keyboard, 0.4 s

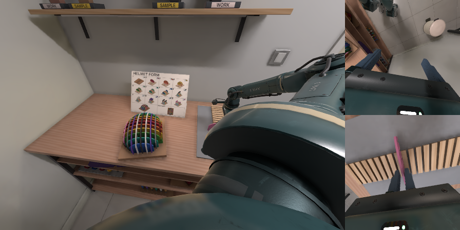R 308 501 507, 1 100 -1, 17 1 98, 13. L -404 127 -147, -1 100 0, -71 0 -71, 110. Base. Head -45 41. Camera 585, 0 65 76, 100 0 0

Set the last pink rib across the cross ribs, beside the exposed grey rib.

R> x13
